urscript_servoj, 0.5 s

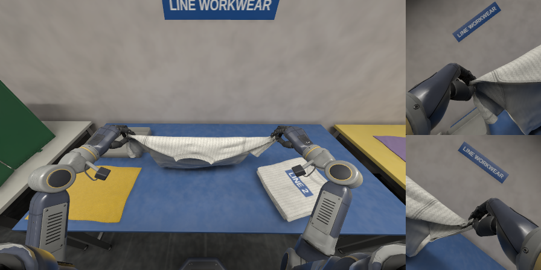R joints 47 19 -13 112 59 -65 -39, 532 -305 334, 68 20 -71, 68 20 71, 0, tips 11 53 118, 21 58 126, 3 61 126, -12 53 122, -28 54 109. L joints 88 33 -61 120 64 -51 -20, 505 290 360, 68 -20 -71, -68 20 -71, 0, tips 17 -53 119, 23 -62 127, 4 -56 125, -13 -50 122, -27 -53 109. Torso joints 660. Base. Head 0 42. Camera 116 0 728, 74 0 -67, 0 -100 0
servoj([0.8253, 0.3366, -0.2261, 1.9495, 1.0372, -1.1372, -0.6741]) # right
rq_move(255) # right
set_thumb([0.011, 0.053, 0.118]) # right
set_index([0.021, 0.058, 0.126]) # right
set_middle([0.003, 0.061, 0.126]) # right
set_ring([-0.012, 0.053, 0.122]) # right
set_little([-0.028, 0.054, 0.109]) # right
servoj([1.5306, 0.5737, -1.0695, 2.0857, 1.1253, -0.8953, -0.3506]) # left
rq_move(255) # left
set_thumb([0.017, -0.053, 0.119]) # left
set_index([0.023, -0.062, 0.127]) # left
set_middle([0.004, -0.056, 0.125]) # left
set_ring([-0.013, -0.050, 0.122]) # left
set_little([-0.027, -0.053, 0.109]) # left
set_torso([0.660])
set_base([0.000, 0.000, 0.0000])
set_head([0.0014, 0.7329])

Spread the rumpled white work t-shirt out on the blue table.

servoj([0.8198, 0.3444, -0.2278, 1.9430, 1.0326, -1.1318, -0.6698]) # right
set_thumb([0.021, 0.079, 0.101]) # right
set_index([0.020, 0.033, 0.114]) # right
set_middle([0.005, 0.048, 0.120]) # right
set_ring([-0.012, 0.053, 0.121]) # right
servoj([1.5198, 0.5822, -1.0640, 2.0774, 1.1258, -0.8904, -0.3470]) # left
set_thumb([0.021, -0.079, 0.101]) # left
set_index([0.019, -0.032, 0.113]) # left
set_middle([0.005, -0.045, 0.119]) # left
set_base([-0.002, 0.000, -0.0001])
